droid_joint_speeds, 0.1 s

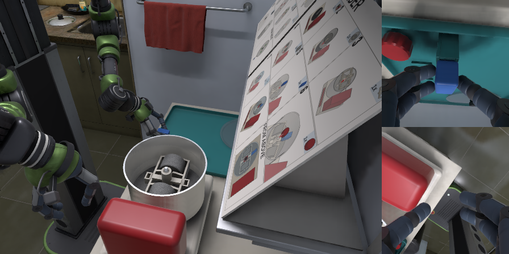R joints 38 -4 127 43 -110 118, 386 -367 1082, 0 0 -100, -71 -71 0, 35, tips 0 -27 145, 12 25 146, -12 25 146. L joints -55 -22 98 -48 -100 -13, 334 129 867, 61 7 -79, -10 99 1, 23, tips 0 21 145, 12 -19 147, -12 -19 147. Torso joints 784. Base. Camera 729 -591 1556, -28 72 -63, 93 36 0

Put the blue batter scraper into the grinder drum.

[0.00, 0.00, 0.00, 0.00, 0.00, 0.00, 0.72, 0.000, 0.000, 0.000, 0.000, 0.000, 0.000, 0.000, 0.000, 0.000, 0.00, 0.00, 0.00, 0.00, 0.00, 0.00, 0.96, 0.000, -0.030, -0.010, 0.000, 0.024, -0.010, 0.000, 0.024, -0.010, 0.000, 0.000, 0.000, 0.00]
